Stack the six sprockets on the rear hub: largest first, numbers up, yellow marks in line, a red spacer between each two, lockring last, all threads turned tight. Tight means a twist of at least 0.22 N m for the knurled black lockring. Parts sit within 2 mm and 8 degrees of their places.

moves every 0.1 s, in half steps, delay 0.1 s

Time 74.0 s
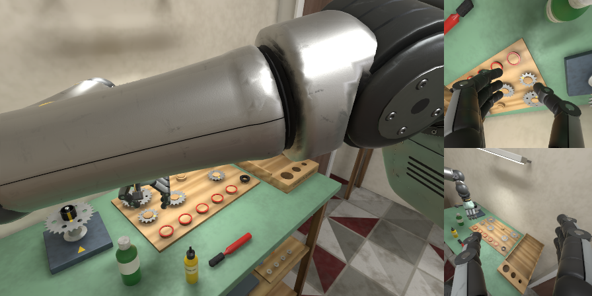C529 R590517437408528529519468593126t500425645i523574647m500574647r477574647e703549396 L458618383511598518401513489053t500536645i523466646m500466646r477466646e452535299

L531556504483580518500e505518571
L523556501485576515500e505512571
L512546499488554511500e505506550
L508536498493530506500e503502534
L503520497497514503500
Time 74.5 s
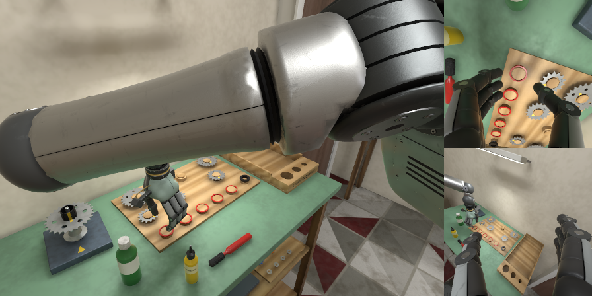C529 R590517437408528529519469593126t500425645i523574647m500574647r477574647e703549396 L466632384502600501416501554053t500536645i523466646m500466646r477466646e453539315

L501508496
hold
hold
L502498500
hold
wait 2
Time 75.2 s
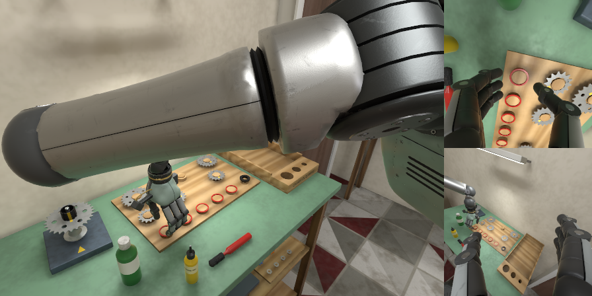C529 R590517437408528528519468593126t500425645i523574647m500574647r477574647e703549396 L466635384501600500419501559053t500536645i523466646m500466646r477466646e453539317

hold
L500500498
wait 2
L502498498
hold
L502510498
L500534500502500502500
L500546502
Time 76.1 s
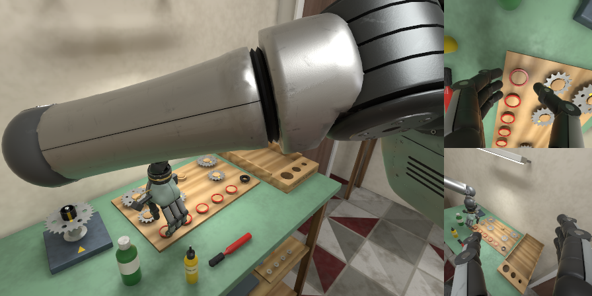C529 R590517437408528528519468593126t500425645i523574647m500574647r477574647e703549396 L466636384501600500419501559053t500536645i523466646m500466646r477466646e453539317

L502534500
L502518500
hold
L502500498
hold
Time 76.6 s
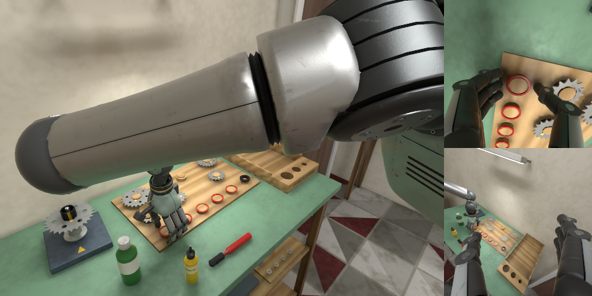C529 R590517437408528528519468593126t500425645i523574647m500574647r477574647e703549396 L466644385500600500419500559053t500536645i523466646m500466646r477466646e454543318

hold
L500500500
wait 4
Lt500497500i500503500m500503500r500503500
Lt500495500i500505500m500505500r500505500
hold
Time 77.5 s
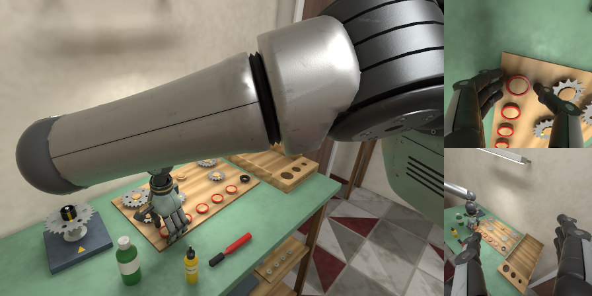C529 R590517437408528528519468593126t500425645i523574647m500574647r477574647e703549396 L466644385500600501419500559053t500536645i523466646m500466646r477466646e455543318

Lt500495500i500505500m500505500r500505500
Lt500495500i500505500m500505500r500505500
Lt500495500i500505500m500505500
Lt500498500i500501500m500501500r500501500
Lt500496499i500501500m500502500r500501500
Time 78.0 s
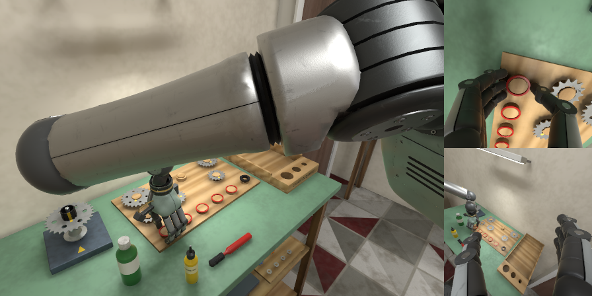C529 R590517437408528528519468593126t500425645i523574647m500574647r477574647e703549396 L465644385500600501419500559040t500530645i523474646m500473647r477474647e455543318

hold
Lt500495499i500502500m500504499r500502500
hold
Lm500505499
Lr500501500
L500496498
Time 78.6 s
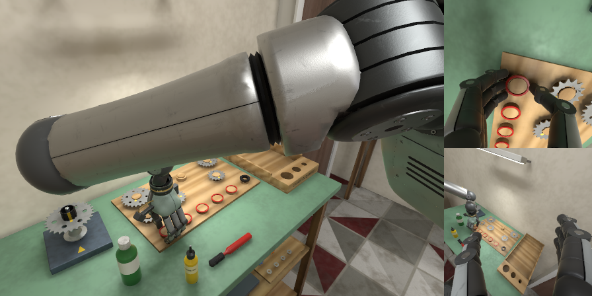C529 R590517437408528528519468593126t500425645i523574647m500574647r477574647e703549396 L465644385500600501419500559039t500528645i523475646m500472647r477475646e455543318

L500492498i500501500m500506499r500501500
L502486500
L502480498
L502478498
L502478500
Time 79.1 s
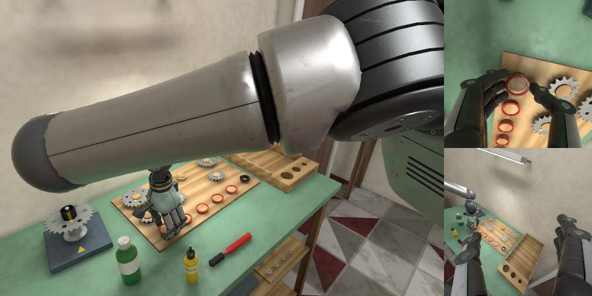C529 R590517437408528528519468593126t500425645i523574647m500574647r477574647e703549396 L465641385500600501419500559038t500528645i523476646m500472647r477477646e454542318

L502482500
L502488498
hold
hold
hold
L500480498498516500500
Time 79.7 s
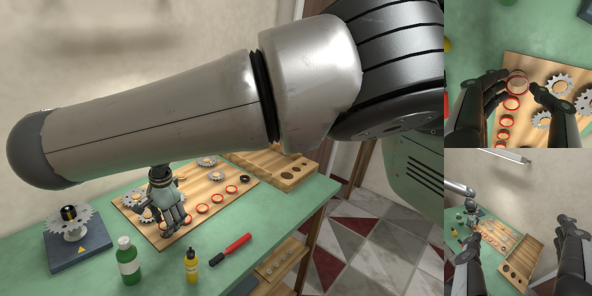C529 R590517437408528528519468593126t500425645i523574647m500574647r477574647e703549396 L465639385500600501419500559038t500528645i523476646m500472647r477477646e454540317

L498462498497530503500
L493446497497536503500e491468508
L487438497497536503500e489456506
L477434497497536503500e489452504
L468438495497536503500e490452502
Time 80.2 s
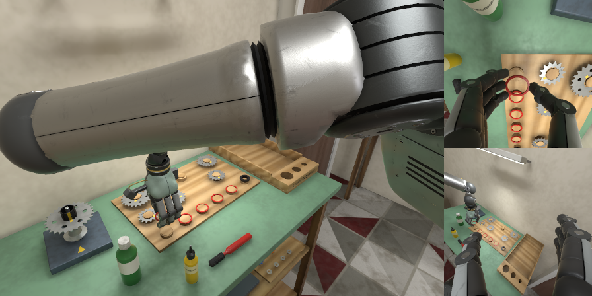C529 R590517437408528528519468593126t500425645i523574647m500574647r477574647e703549395 L464630385498600499434500575038t500528645i523476646m500472647r477477646e452534318

L460444494497536503500e491454498
L453450492497534503500e493460497
L449456490497534505500e495466495
L445460491499536504500e496470491
L443468492499536504500e497478488
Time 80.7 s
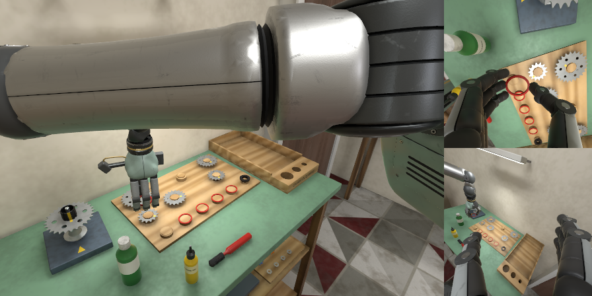C529 R590517437408528528519468593126t500425645i523574647m500574647r477574647e703549395 L453615384495600497462501592038t500528645i523476646m500472647r477477646e449522316

L441472490499536504500e498486490
L439478491499536504500e498490492
L434482489499536504500
L434486489499536506500
L436490489499536506500
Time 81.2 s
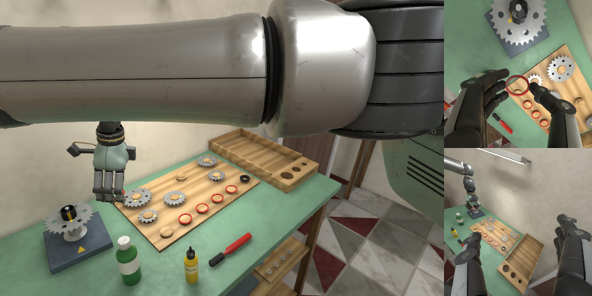C529 R590517437408528528519468593126t500425645i523574647m500574647r477574647e703549395 L435607381490600499498501600038t500528645i523476646m500472647r477477646e449518312

L434494489499534506500
L432498488501536504500
L434506489501536504500
L436512489501536506500
L443522490501536506500
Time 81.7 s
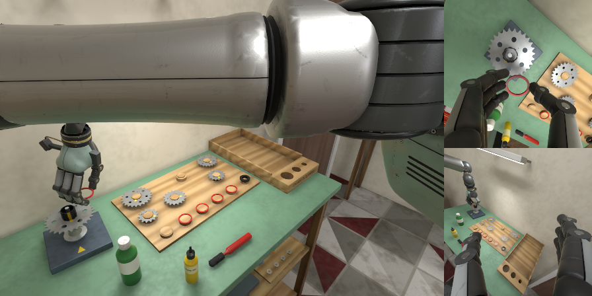C529 R590517437408528528519468593126t500425645i523574647m500574647r477574647e703549395 L418607379487599503528501596038t500528645i523476646m500472647r477477646e449517310

L451528490501536506500
L468528495503530503500
L485524495503522503500
L495514497501512504500
L502504498500504502500
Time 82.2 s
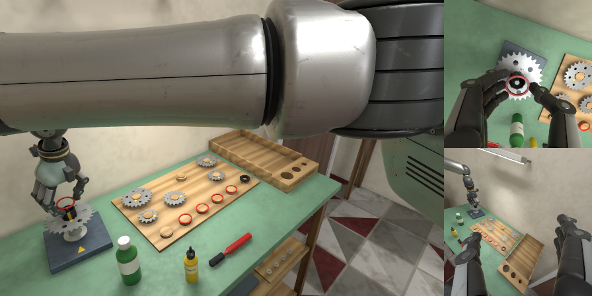C529 R590517437408528528519468593126t500425645i523574647m500574647r477574647e703549395 L405614378485598509557502582038t500528645i523476646m500472647r477477646e449519310

hold
hold
hold
L503502497
L503506497
L505508497
